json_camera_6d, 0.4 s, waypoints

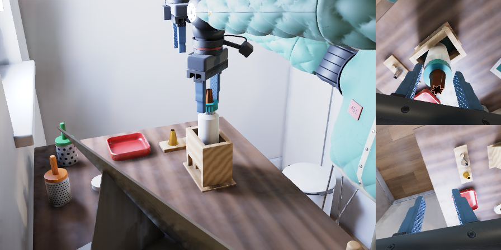R -24 -225 1113, 2 90 43, 26 41 -87, 45. L 46 -51 905, 2 90 43, -52 38 -77, 53. Camera 538, -2 -90 -43
{"right": {"position": [-0.024, -0.225, 1.113], "rotation": [0.965, -0.131, 0.229, 0.263, 0.412, -0.873], "gripper": 0.045}, "left": {"position": [0.046, -0.051, 0.905], "rotation": [0.855, 0.211, -0.474, -0.518, 0.375, -0.768], "gripper": 0.053}}

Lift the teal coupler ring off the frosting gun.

{"right": {"position": [-0.024, -0.226, 1.113], "rotation": [0.964, -0.131, 0.231, 0.265, 0.410, -0.873], "gripper": 0.045}, "left": {"position": [0.046, -0.051, 0.905], "rotation": [0.121, 0.427, -0.896, -0.992, 0.071, -0.100], "gripper": 0.053}}
